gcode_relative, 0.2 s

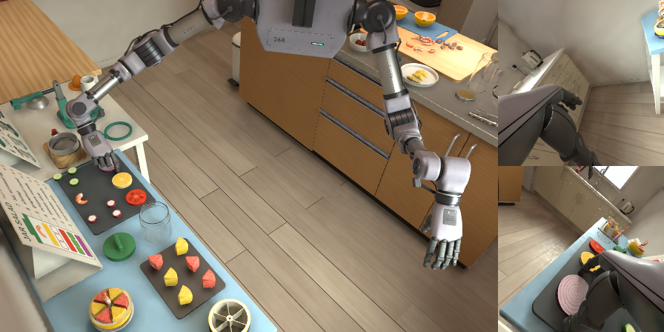R 316 -633 23, 0 0 -100, 60 80 0, 52, tips 15 1 125, 25 93 126, 5 44 74, -11 40 66, -27 38 60. L 592 425 175, 0 0 -100, -100 0 0, 96, tips 15 12 123, 26 -105 124, 5 -106 125, -16 -106 122, -40 -102 103. Base. Camera 1335 -2 1144, -70 -8 -71, -15 99 4

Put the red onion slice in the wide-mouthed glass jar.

T1 G91 G1 X0.0 Y0.0 Z0.0 A0.0 B0.0 C0.0 S46.8
T1 M100 (thumb) 0.1 2.9 0.1
T1 M100 (index) -0.2 -2.2 0.0
